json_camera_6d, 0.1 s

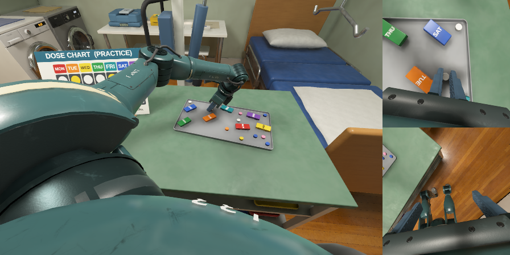R 372 77 138, 0 68 73, 71 51 -48, 110. L 90 -92 731, -36 46 81, 51 -63 58, 15. Base. Head 45 47. Camera 499, 0 -68 -73
{"right": {"position": [0.372, 0.077, 0.138], "rotation": [0.705, -0.518, 0.484, 0.709, 0.515, -0.482], "gripper": 0.110}, "left": {"position": [0.090, -0.092, 0.731], "rotation": [-0.782, -0.623, 0.004, 0.507, -0.633, 0.585], "gripper": 0.015}, "base": [0.000, 0.000, 0.000], "head": [0.783, 0.818]}

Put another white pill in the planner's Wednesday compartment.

{"right": {"position": [0.371, 0.077, 0.138], "rotation": [0.705, -0.518, 0.484, 0.709, 0.515, -0.482], "gripper": 0.110}, "left": {"position": [0.079, -0.104, 0.710], "rotation": [-0.783, -0.622, 0.004, 0.506, -0.633, 0.585], "gripper": 0.010}, "base": [0.000, 0.000, 0.000], "head": [0.783, 0.818]}
